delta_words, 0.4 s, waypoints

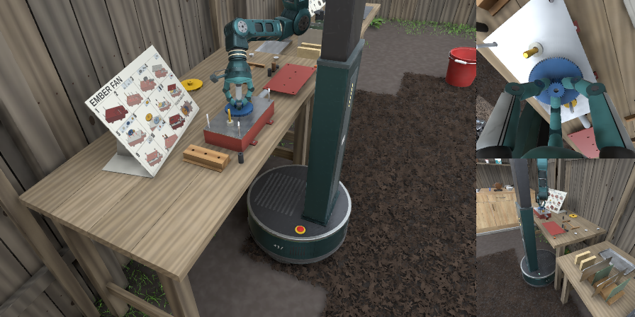R -36 614 1043, -4 100 -2, -3 2 100, 23, tips 0 -19 153, 17 10 153, -17 10 152. Base. Camera 1543, -4 64 77, 100 6 0

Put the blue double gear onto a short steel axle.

R down 10 tipaway 1 tipright 1 close 14t500511495i485490492m512493494 B500500500
